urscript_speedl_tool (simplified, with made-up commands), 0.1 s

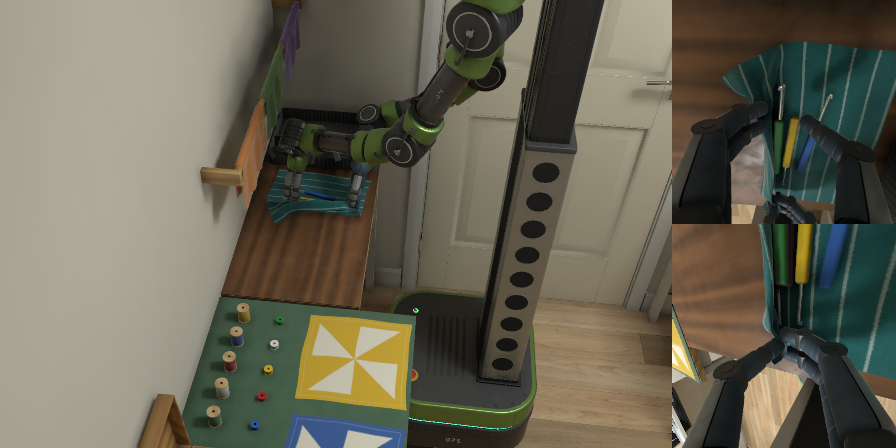R 50 1471 1699, -22 87 -45, 11 48 87, 0, tips 0 -7 145, 12 4 147, -12 4 146. L -113 1454 1731, -12 99 -5, 22 7 97, 36, tips 0 27 146, 12 -26 147, -12 -26 147. Base. Camera 1506, 0 68 74, 100 0 0

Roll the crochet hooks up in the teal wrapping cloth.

right: speedl(in_tool([-0.002, -0.011, -0.002, -0.22, 0.17, -0.02]), a=5)
right: rq_move(255)
right: set_thumb([0.000, 0.000, 0.000])
right: set_index([0.000, 0.000, 0.000])
right: set_middle([0.000, 0.000, 0.000])
left: speedl(in_tool([-0.024, 0.045, -0.009, -0.06, -0.11, 0.13]), a=5)
left: rq_move(197)
left: set_thumb([0.000, -0.019, 0.004])
left: set_index([0.000, 0.026, 0.004])
left: set_middle([0.000, 0.026, 0.004])
set_base([0.000, 0.000, 0.00])
